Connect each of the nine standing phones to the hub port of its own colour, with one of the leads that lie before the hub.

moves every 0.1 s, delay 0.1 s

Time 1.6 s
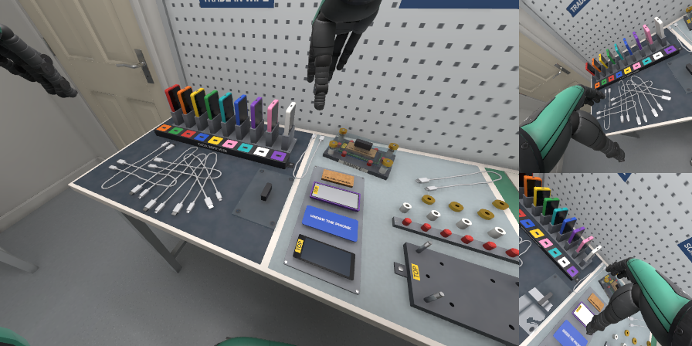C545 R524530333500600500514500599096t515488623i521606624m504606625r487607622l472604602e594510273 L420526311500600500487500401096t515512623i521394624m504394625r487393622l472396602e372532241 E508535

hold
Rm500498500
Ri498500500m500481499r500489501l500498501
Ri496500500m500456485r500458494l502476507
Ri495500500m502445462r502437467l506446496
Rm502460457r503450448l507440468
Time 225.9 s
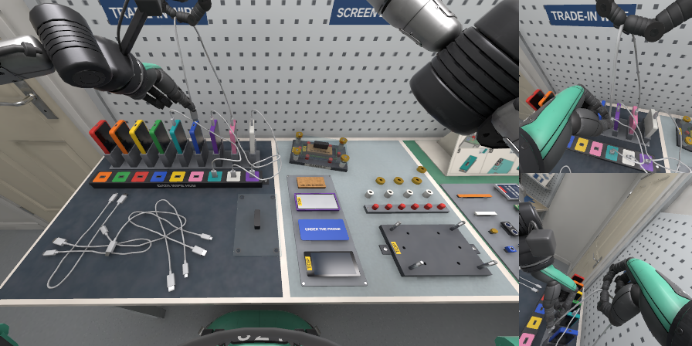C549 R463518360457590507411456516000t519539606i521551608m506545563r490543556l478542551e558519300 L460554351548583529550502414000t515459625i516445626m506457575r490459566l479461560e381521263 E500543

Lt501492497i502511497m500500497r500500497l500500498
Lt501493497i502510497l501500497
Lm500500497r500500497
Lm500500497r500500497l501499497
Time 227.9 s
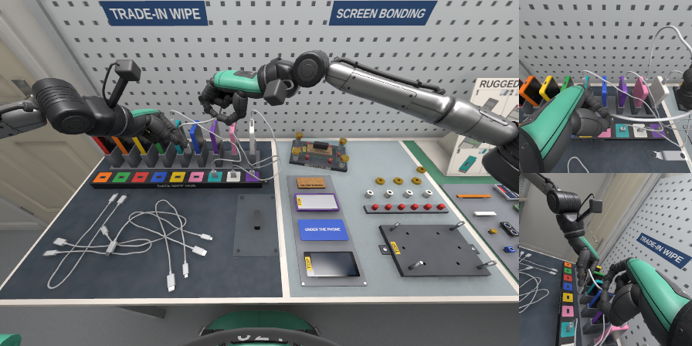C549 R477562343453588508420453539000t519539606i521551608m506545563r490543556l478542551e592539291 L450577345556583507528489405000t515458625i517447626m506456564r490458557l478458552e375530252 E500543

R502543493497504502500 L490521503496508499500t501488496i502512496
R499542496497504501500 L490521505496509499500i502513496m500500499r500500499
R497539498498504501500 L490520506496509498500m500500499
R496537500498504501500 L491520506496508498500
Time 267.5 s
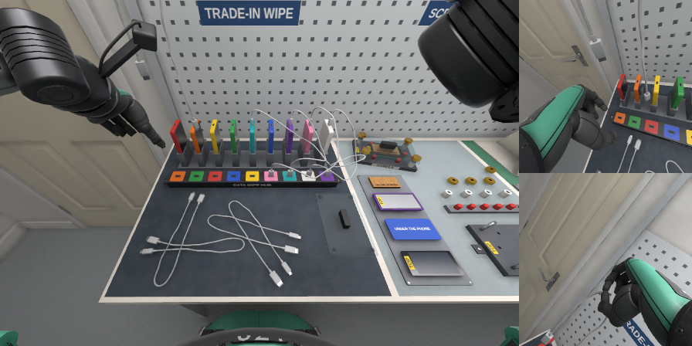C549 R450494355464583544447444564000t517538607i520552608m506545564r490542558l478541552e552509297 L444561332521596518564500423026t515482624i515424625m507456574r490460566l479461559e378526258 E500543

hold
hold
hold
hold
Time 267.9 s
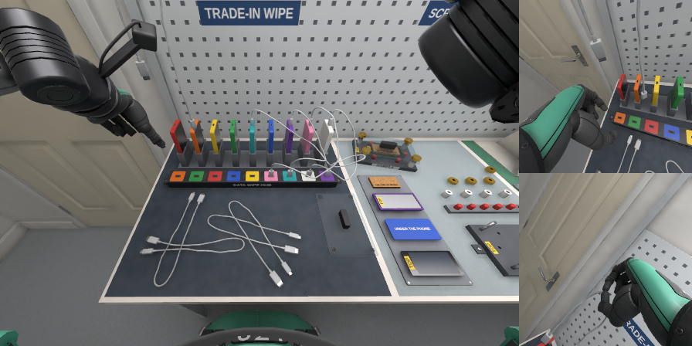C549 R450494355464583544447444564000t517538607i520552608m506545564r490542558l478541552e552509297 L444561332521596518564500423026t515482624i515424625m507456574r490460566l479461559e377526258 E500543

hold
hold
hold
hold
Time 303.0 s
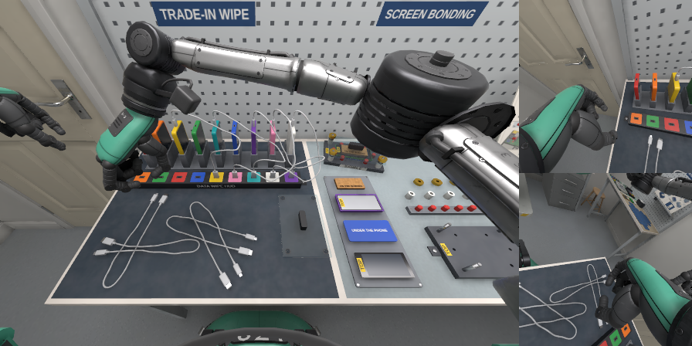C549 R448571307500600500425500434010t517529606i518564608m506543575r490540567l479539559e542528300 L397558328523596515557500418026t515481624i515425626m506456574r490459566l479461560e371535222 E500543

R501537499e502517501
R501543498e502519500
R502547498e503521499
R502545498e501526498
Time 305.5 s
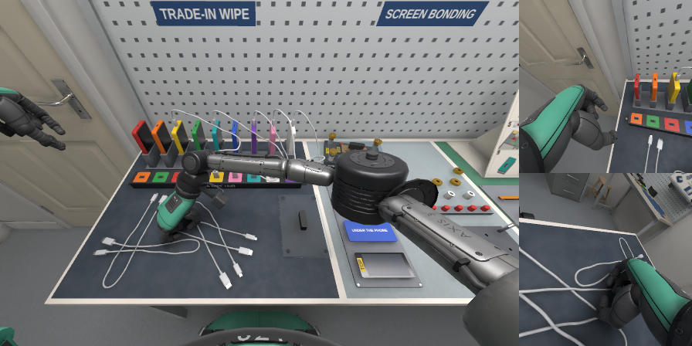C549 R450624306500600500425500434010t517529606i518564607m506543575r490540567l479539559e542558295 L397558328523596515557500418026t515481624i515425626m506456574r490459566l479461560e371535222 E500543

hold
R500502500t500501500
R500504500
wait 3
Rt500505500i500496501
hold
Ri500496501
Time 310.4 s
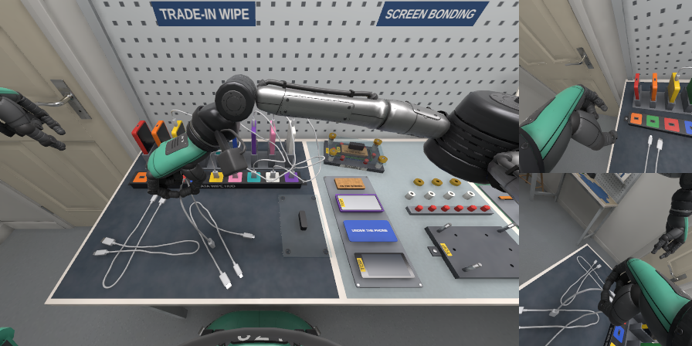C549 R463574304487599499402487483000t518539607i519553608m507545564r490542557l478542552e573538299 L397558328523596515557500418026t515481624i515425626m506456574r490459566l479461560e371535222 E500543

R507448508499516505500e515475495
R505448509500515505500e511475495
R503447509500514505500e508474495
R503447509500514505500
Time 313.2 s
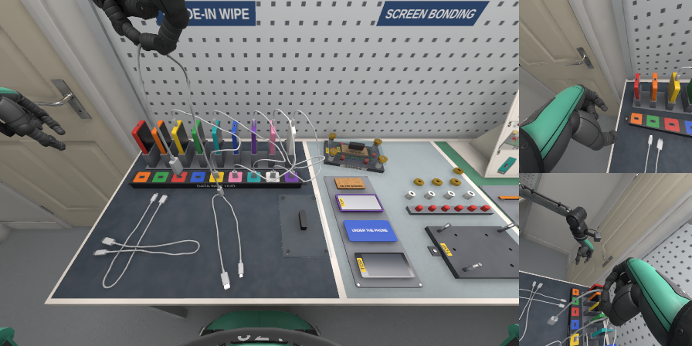C549 R468517314470594513413467536000t518539607i519553608m507545564r490542557l478542552e583509291 L397558328523596515557500418026t515481624i515425626m506456574r490459566l479461560e371535222 E500543

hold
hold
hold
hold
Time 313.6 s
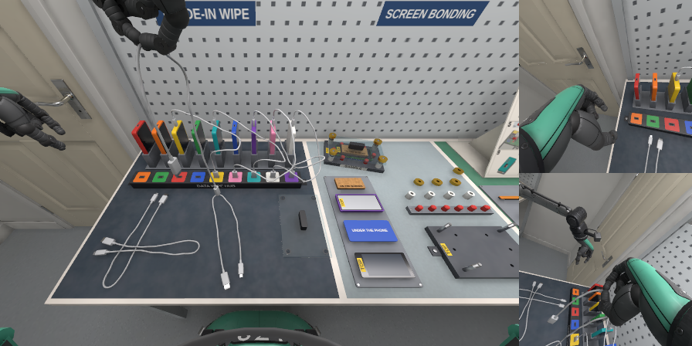C549 R468517314470594513413467536000t518539607i519553608m507545564r490542557l478542552e583509291 L397558328523596515557500418026t515481624i515425626m506456574r490459566l479461560e371535222 E500543

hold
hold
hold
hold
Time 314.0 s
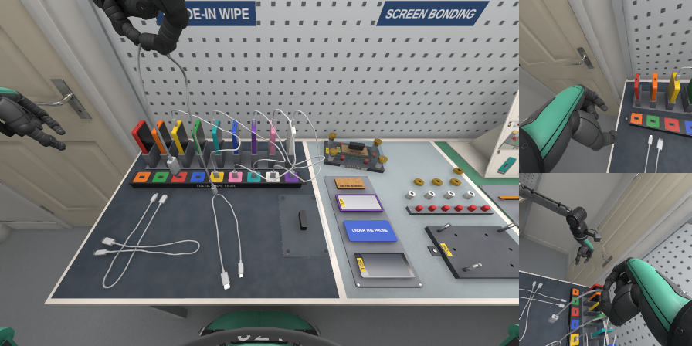C549 R468517314470594513413467536000t518539607i519553608m507545564r490542557l478542552e583509291 L397558328523596515557500418026t515481624i515425626m506456574r490459566l479461560e371535222 E500543

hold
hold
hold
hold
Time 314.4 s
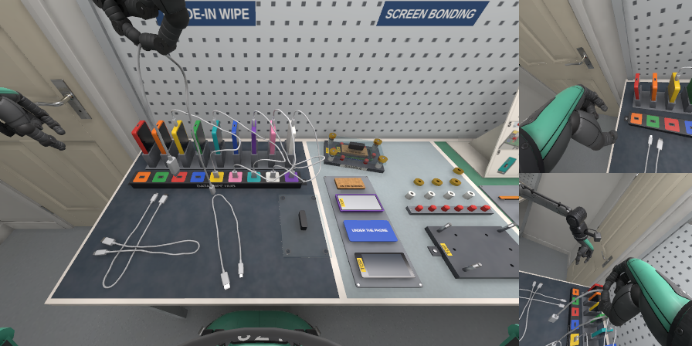C549 R468517314470594513413467536000t518539607i519553608m507545564r490542557l478542552e583509291 L397558328523596515557500418026t515481624i515425626m506456574r490459566l479461560e371535222 E500543

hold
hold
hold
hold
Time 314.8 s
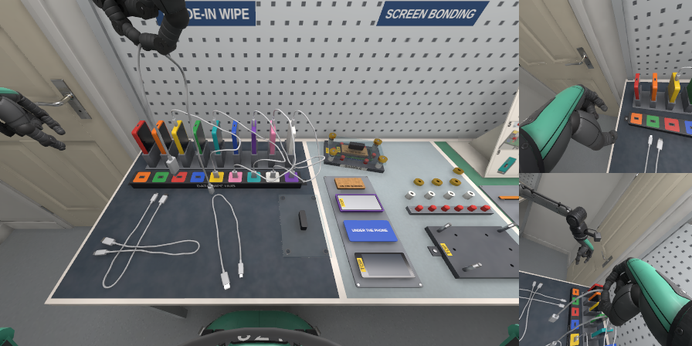C549 R468517314470594513413467536000t518539607i519553608m507545564r490542557l478542552e583509291 L397558328523596515557500418026t515481624i515425626m506456574r490459566l479461560e371535222 E500543

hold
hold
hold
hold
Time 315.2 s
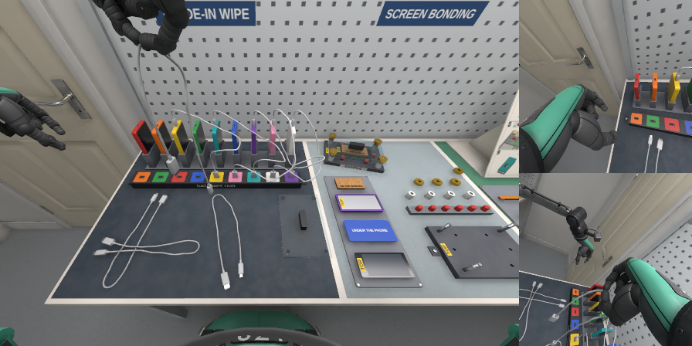C549 R468517314470594513413467536000t518539607i519553608m507545564r490542557l478542552e583509291 L397558328523596515557500418026t515481624i515425626m506456574r490459566l479461560e371535222 E500543

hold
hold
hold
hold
R500497504500502501500 L510500500
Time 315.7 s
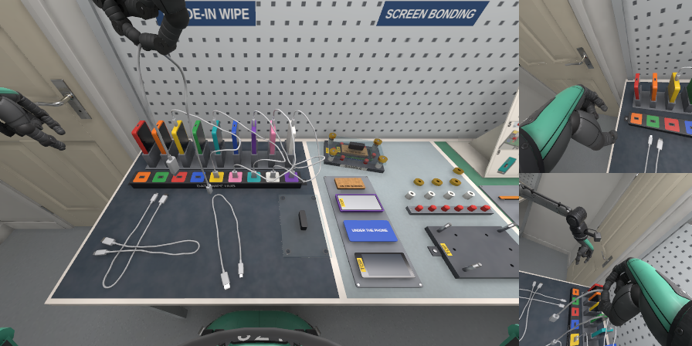C549 R468517314470594513413467536000t518539607i519553608m507545564r490542557l478542552e583509291 L397558328523596515557500418026t515481624i515425626m506456574r490459566l479461560e371535222 E500543

R500493510501504502500 L522501501500499500500
R500488517502506503500 L536501502
R500485523503508503500 L546501503500498500500
R500482530503511504500 L551502503500498500500
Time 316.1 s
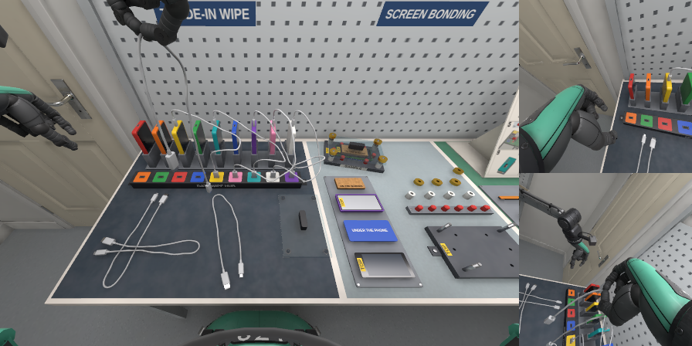C549 R467514318468593516416464540000t518539607i519553608m507545564r490542557l478542552e582508291 L405559328522596516557500418026t515481624i515425626m506456574r490459566l479461560e371534225 E500543

R500479534504512506500e495490498 L551502503500498500500
R500477536504513506500e493489498 L551502503500498500500
R499476536505513506500e491490499 L551502502500498500500
R499478535505513506500e491491499 L551503502500498500500
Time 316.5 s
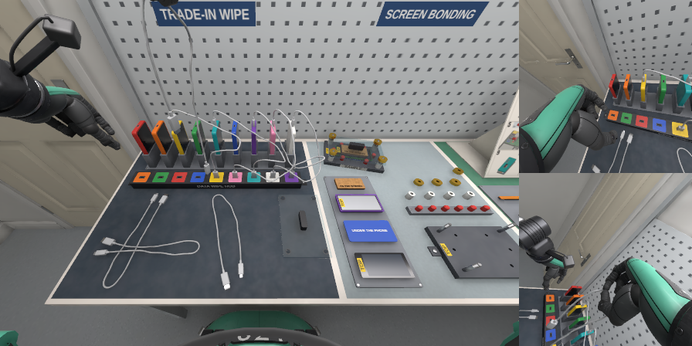C549 R467506331465590526426457551000t518539607i519553608m507545564r490542557l478542552e580504291 L426559330522596517560500420026t515481624i515425626m506456574r490459566l479461560e372530240 E500543

R499479533504512506500 L550502503500498500500
R500481529504510505500 L548502503e519487548
R500484525503509504500 L544501503500499500500e521487543
R500486520503508504500 L537501502500499500500e520489536
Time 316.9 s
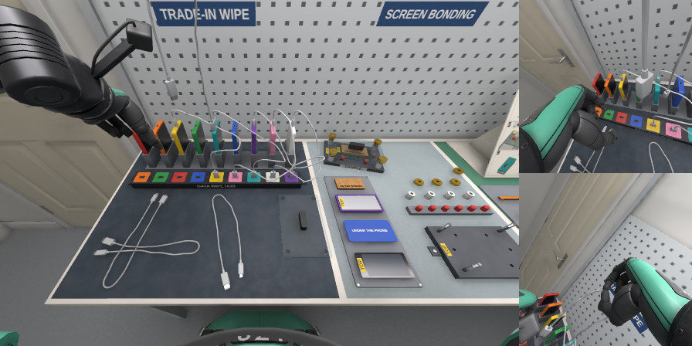C549 R467498345464586536438449560000t518539607i519553608m507545564r490542557l478542552e575501291 L446561330521596517562500422026t515481624i515425626m506456574r490459566l479461560e378525259 E500543

R499490516503506503500 L530501501e519492527
R500493512502505502500 L522500501500499499500
R499495508501503501500 L515500501
R500496504501502501500 L508500500
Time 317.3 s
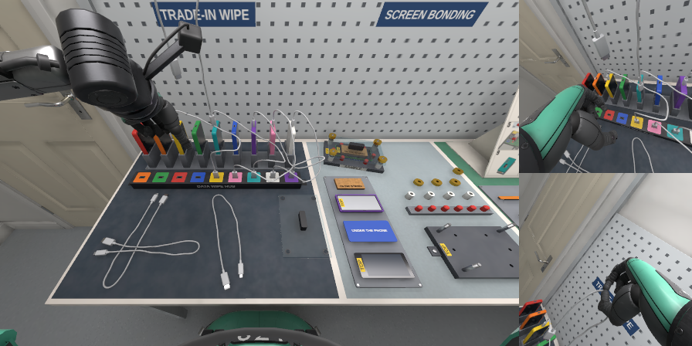C549 R467493353464583543446444563000t518539607i519553608m507545564r490542557l478542552e572500291 L459561331521596518563500423026t515481624i515425626m506456574r490459566l479461560e385522271 E500543

R500498501 L502500500500500500500
L500499499
hold
hold
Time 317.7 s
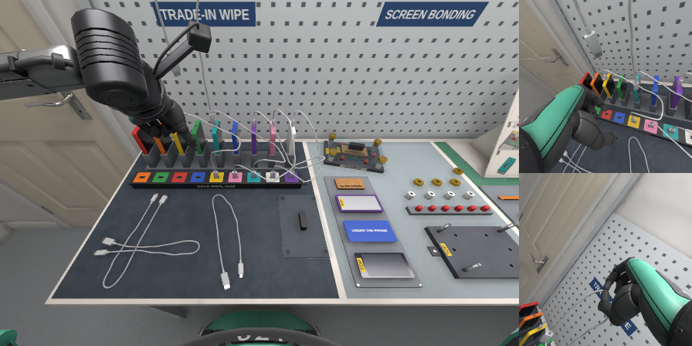C549 R467492354464582544448443564000t518539607i519553608m507545564r490542557l478542552e572499291 L461561331521596518564500423026t515481624i515425626m506456574r490459566l479461560e387521273 E500543

hold
hold
L502499507
L504499515500500501500
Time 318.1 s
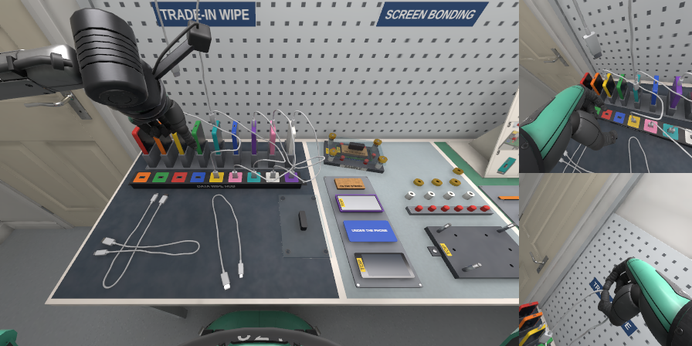C549 R467492354464582544448443564000t518539607i519553608m507545564r490542557l478542552e572499291 L461561331521596518564500423026t515481624i515425626m506456574r490459566l479461560e387521273 E500543

L507498524
L509498529
L510498532501500501500
L509498530
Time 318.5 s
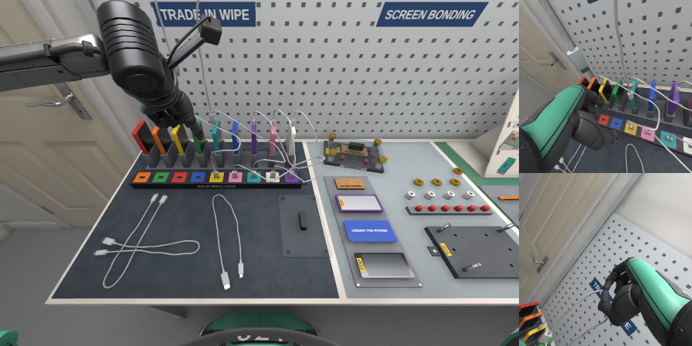C549 R467492354464582544448443564000t518539607i519553608m507545564r490542557l478542552e572499291 L464561340521596517564500423026t515481624i515425626m506456574r490459566l479461560e391521278 E500543

L509498526e516496514
L509498522501500500500t500496500i500503500e513496511
L508498517t500494500i500505500e513497510
L508499514i500506500e510499508
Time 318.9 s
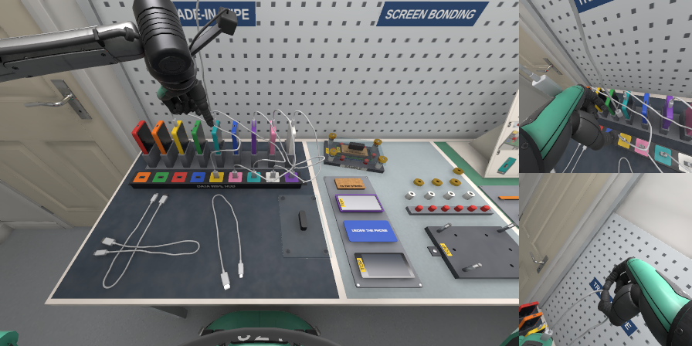C549 R467492354464582544448443564000t518539607i519553608m507545564r490542557l478542552e572499291 L468560351520596518563501423025t515480624i515425626m506456574r490459566l479461560e397520284 E500543

L506499510t500498500i500502500
L504500506t501494499i501506499m500500499r500500498l500500499
L502500503t500499500i500502500m500501500r499500500
Lt500495499i500506499m500500499r500500499
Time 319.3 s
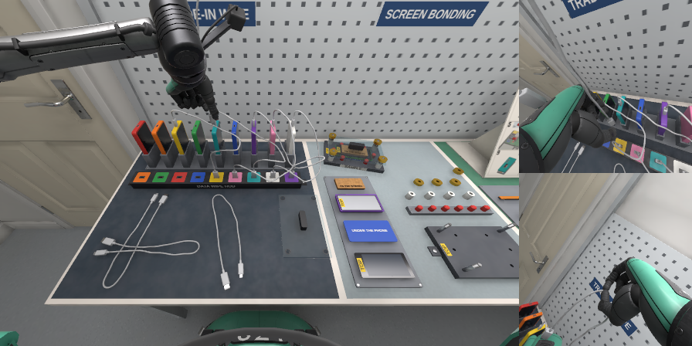C549 R467492354464582544448443564000t518539607i519553608m507545564r490542557l478542552e572499291 L470560355520596518563502423016t515475624i516431625m506456574r490459566l479461560e401520286 E500543

Lt500502500i499499500m500500501r500500501l500500501
hold
hold
hold
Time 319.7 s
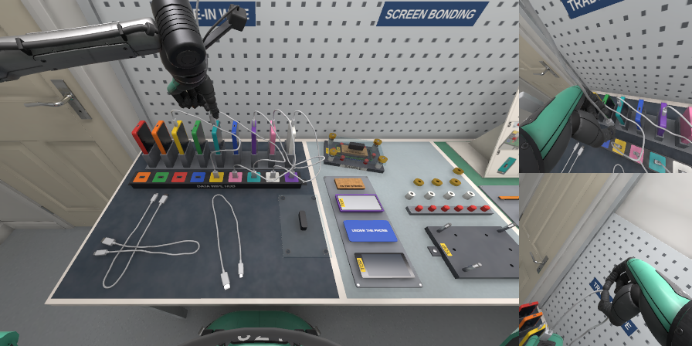C549 R467492354464582544448443564000t518539607i519553608m507545564r490542557l478542552e572499291 L470560356520596518563502423015t515474624i515432625m507456574r490460566l479461560e401520286 E500543

L499500499t500498500i500502500
L499501498l500500499
Lt501494499i501506499m500500498r500500498l500500498
L499500499t500497500i500503500m499500500r500501500l501500500
Lt500497501i500503501
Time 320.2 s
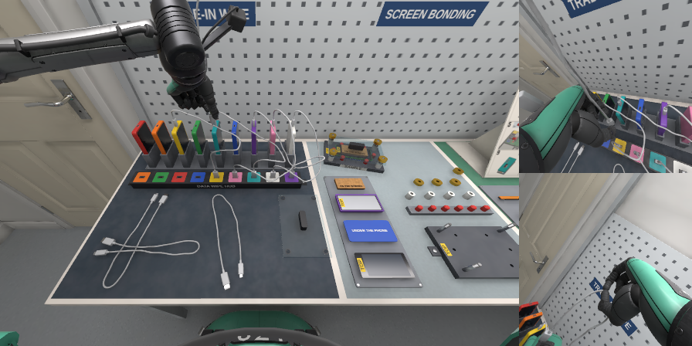C549 R467492354464582544448443564000t518539607i519553608m507545564r490542557l478542552e572499291 L470560355520596518563502423011t515472624i515435625m507456574r490460566l479461559e401520286 E500543

Li499502501m500500501r500500501l500500501
Lt499497500i500505500
Lt500495500i501507500
Lt500495500i501506500
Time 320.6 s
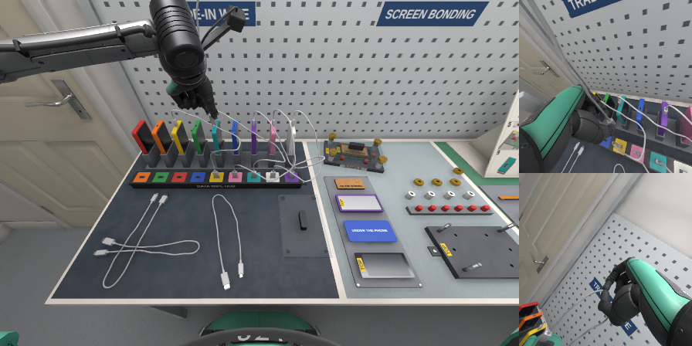C549 R467492354464582544448443564000t518539607i519553608m507545564r490542557l478542552e572499291 L470560355520596518563502423006t515469625i515438626m506457574r490460566l479461560e401520286 E500543

Lt500495500i501506500
Lt500495500i501506500
Lt500495500i501505500
Lt500495500i501506499
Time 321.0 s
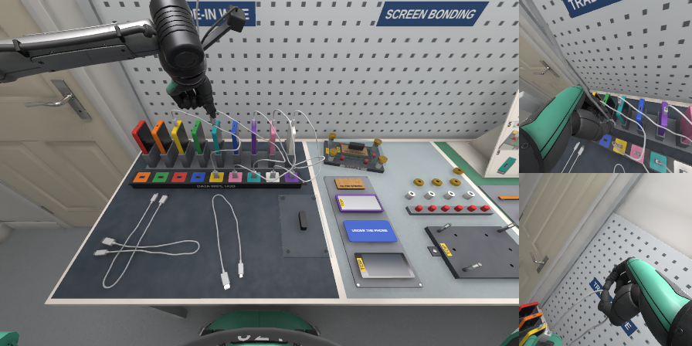C549 R467492354464582544448443564000t518539607i519553608m507545564r490542557l478542552e572499291 L470560355520596518563502423000t515463625i517446626m506457574r490460566l479461560e401520286 E500543

Lt500493500i501507498
Lt499492499
Li500502499
Lt500493497i501508497r500500499l500500499
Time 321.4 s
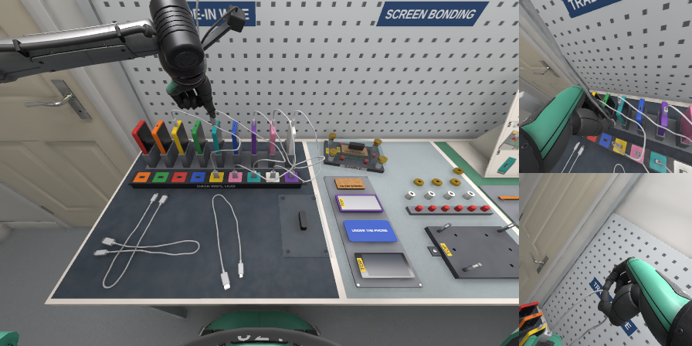C549 R467492354464582544448443564000t518539607i519553608m507545564r490542557l478542552e572499291 L470560355520596518563502423000t515460626i517447626m506456574r490460566l479461560e401520286 E500543

Lt500490496i501510496m500500497r500500497l501500497
hold
Li501509497m500500497r500500497l501500497
Lt500489497i501507498m500500497r500500497
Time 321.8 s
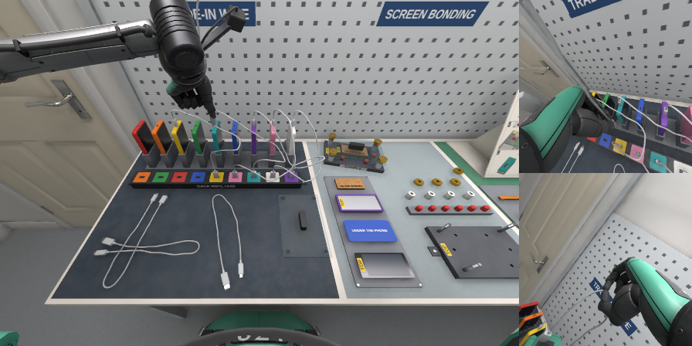C549 R467492354464582544448443564000t518539607i519553608m507545564r490542557l478542552e572499291 L470560355520596518563502423000t515462626i517449625m506456572r490460564l479461557e401520286 E500543

Lm500500497l500499498
Lm500500497r500499498
Ll500499499
R499500500499500499500 Ll500499499
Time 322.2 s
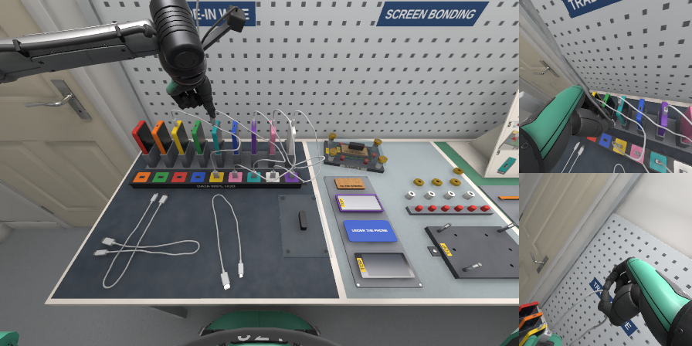C549 R467492354464582544448443564000t518539607i519553608m507545564r490542557l478542552e572499291 L470560355520596518563502423000t515461626i516448626m506456568r491460561l479460555e401520286 E500543

R492501505496502498500 Lr499499499
R484502511493504496500
R475505516490507494500 L501500501500498500500
R473508518487509492500 L501500503500496500500
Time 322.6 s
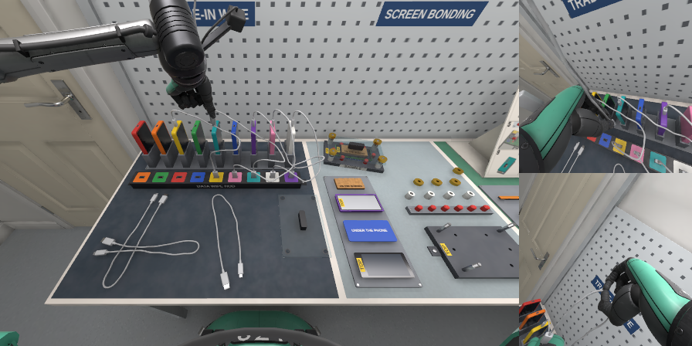C549 R463493357469587539448450569000t518539607i519553608m507545564r490542557l478542552e566498292 L470560355519596518564502423000t515461626i516448626m506456567r490459560l479459554e400520286 E500543

R479514514486510491500 L502500505500493500500
R490519508486510491500e458492492 L504499506500490500500
R504524501486510492500e478492492 L506499507500487500500
R515526495486509492500e493496496 L507499508500485499500
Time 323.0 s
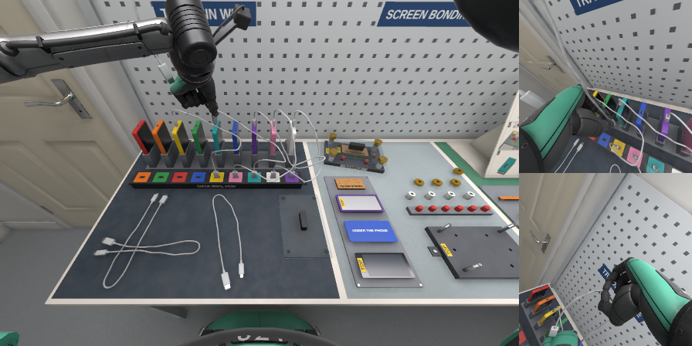C549 R457500361484596524454471584000t518539607i519553608m507545564r490542557l478542552e546495290 L471561357518596520572502430000t515461626i516448626m506456567r490459560l479459554e405520289 E500543

R519527493487508492500e500501500 L508501510500483499500
R517526493489508493500 L508502512500482499500
R513522494490507494500 L507504512500481499500
R510517495492505495500 L507505512500481499500
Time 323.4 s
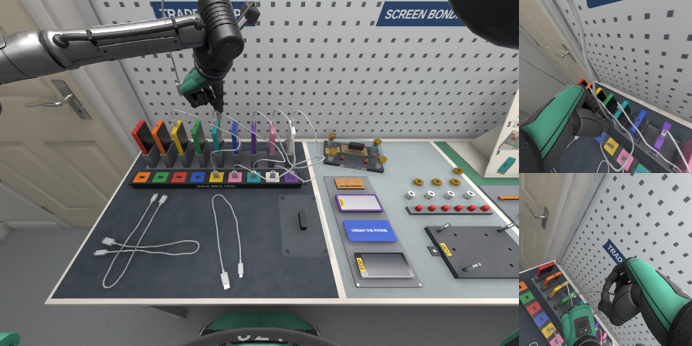C549 R464511358495600508462491592000t518540606i519553608m507545564r490542557l478542552e544494290 L474561362514596524586500450000t515461626i516448626m506456567r490459560l479459554e414519294 E500543

R507512496494503496500 L507507512500481499500
R506509497496502497500 L508508512500481499500e531503510
L508509512500481499500e533497508
L508509512500481500500e534497506
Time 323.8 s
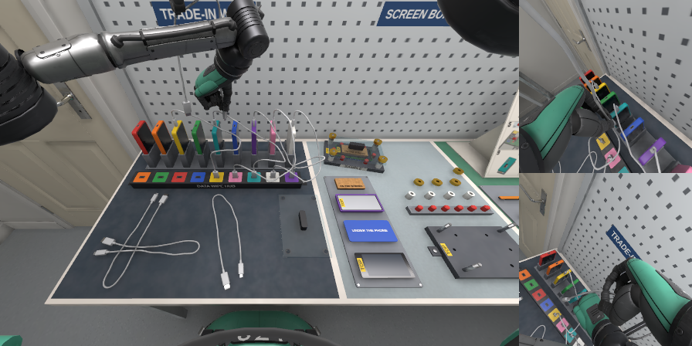C549 R467516356500600500466500594000t518540606i519553608m507545564r490542557l478542552e544496290 L477564367508596526597499475000t515461626i516448626m506456567r490459560l479459554e426521299 E500543

L507508512500482500500t501488497i502510497m500500499e534501505
L506508510500483499500t501487496i502511496m500499498r500499499l500500499e531505504
R500499500 L505506509500485499500t501486496i502512496r500499498l500500498
L505507508500487499500t501486495i502514495m500499498r500499497l500499498
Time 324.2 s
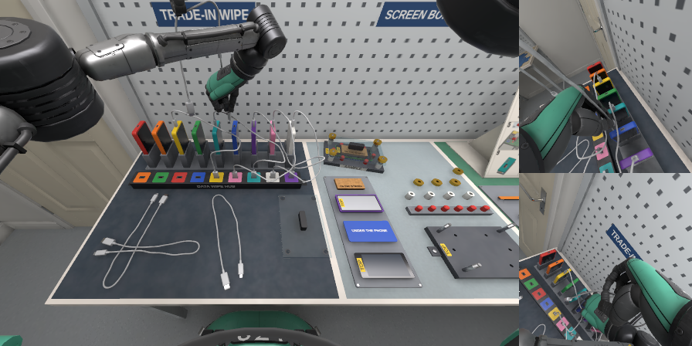C549 R467516356500600500466500594000t518540606i519553608m507545564r490542557l478542552e544496290 L479568371502596527600498500000t515460625i517447626m506456566r490458559l478459554e440521301 E500543

L505505508500489500500t501487496i502513496m500500498l500499498
L504504506500491500500t500491497i501509497l500500499
L503503504500494500500m500500501r500500501l501501501
L501502502501496499500m500500502
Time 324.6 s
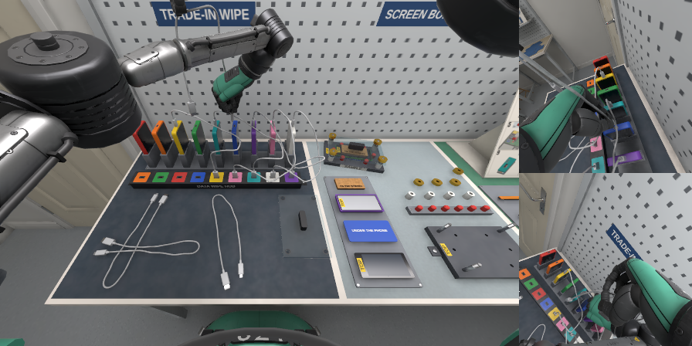C549 R468516356500600500466500594000t518540606i519553608m507545564r490542557l478542552e544496290 L481570374499597526599498515000t515461626i516448626m506455564r490458557l478459551e451524301 E500543

L501500501r500501502l501500502
hold
L500499500m500500501l500500501
hold
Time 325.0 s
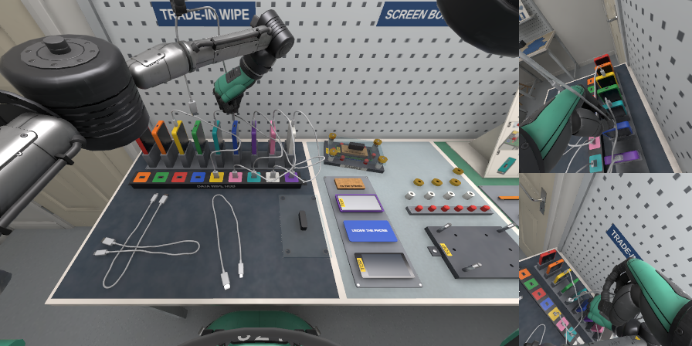C549 R468516356500600500466500594000t518540606i519553608m507545564r490542557l478542552e544496290 L481571374499596527598497517000t515461626i517448626m506455566r490458559l479459553e453524301 E500543

Rt500505497i500495497
R500500500500499500500t501507497i501494497 L500500499501498500500
R500500500500497500500m500500499r500501499l500500499 L500501498502496500500
R500500500500496500500 L500502497504494499500
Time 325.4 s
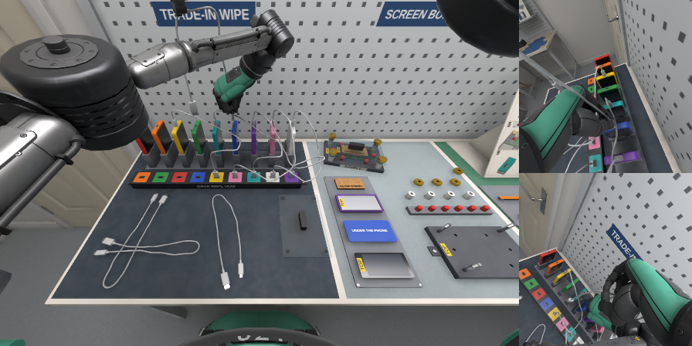C549 R468516356500600500465500594000t518540607i519553608m507545564r490542557l478542552e544496290 L481571374498596527598496519000t515461626i517448626m506455567r490459559l478459554e453524301 E500543

R500499500500496500500t501507496 L501502497505493498500
R500499499500496500500i501493496 L501503497504494498500
R500499499500495500500 L501504497503495499500
R500500500500495500500 L500505498
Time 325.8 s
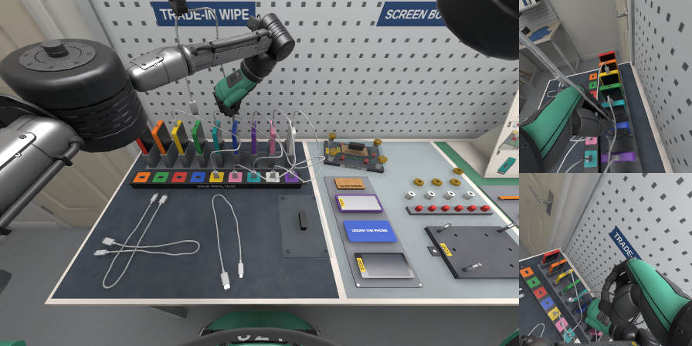C549 R468516356500600500460500592000t518540607i519553608m507544563r490543556l478542551e545496291 L481572373498594533596493527000t515461626i517448626m506455567r490459559l478459554e452525301 E500543

R500500500500496500500 L500504499501499500500
L500503500
hold
L500501500
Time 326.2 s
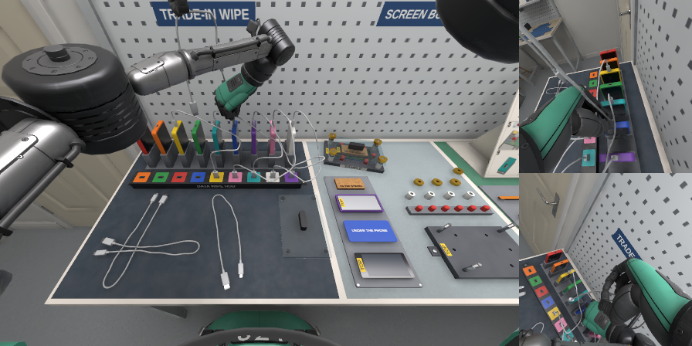C549 R467516356500600500456500590000t518540607i519552608m507544563r490543556l478542551e546497291 L481574373497594534596493528000t515461626i517448626m506455567r490459559l478459554e451526301 E500543

L500501500
L500502500
L500503500
hold
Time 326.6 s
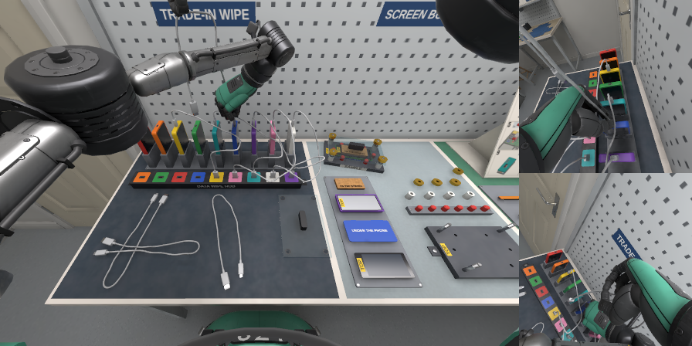C549 R467516356500600500456500590000t518540607i519552608m507544563r490543556l478542551e546497291 L481574373497594534596493528000t515461626i517448626m506455567r490459559l478459554e451527301 E500543

L500502499
Lt500489497
L500501500
Lt501488497i502509497
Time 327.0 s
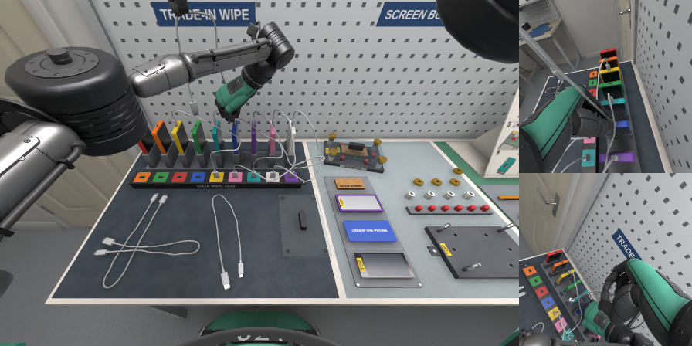C549 R467516356500600500456500590000t518540607i519552608m507544563r490543556l478542551e546497292 L481575373497594534596493528000t515461626i517448626m506455567r490459559l478459554e451527302 E500543

Lt501487496i502511496m500500499r500499499l501500499
Lt501485495i502513495m500500498
L500504500t501481493i503517493r500499498l500499498
L500506500t501478492i503519492m500500498r500499498
